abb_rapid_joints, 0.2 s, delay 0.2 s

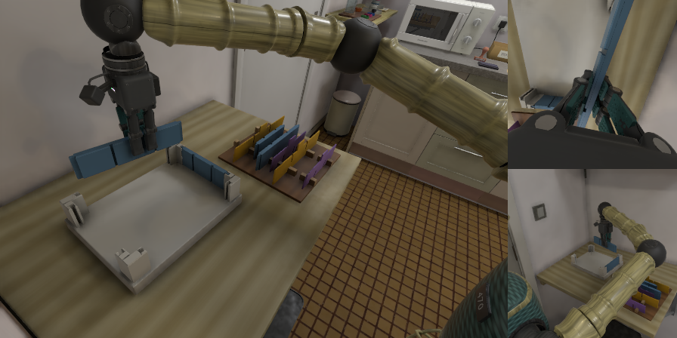R joints 103 13 89 73 -79 -96 -16, 840 88 143, 0 -1 -100, 97 -24 0, 12. Torso joints 512. Camera 427 373 471, 36 -69 -63, -84 -53 10
MoveAbsJ [103.2,13.3,89.3,72.9,-78.7,-96.4,-15.9], vmax, fine, tool0;
g_MoveTo 12.0;
Set_torso [512.5];

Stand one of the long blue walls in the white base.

MoveAbsJ [102.3,11.5,88.9,69.2,-79.7,-95.5,-27.5], vmax, fine, tool0;
g_MoveTo 7.1;
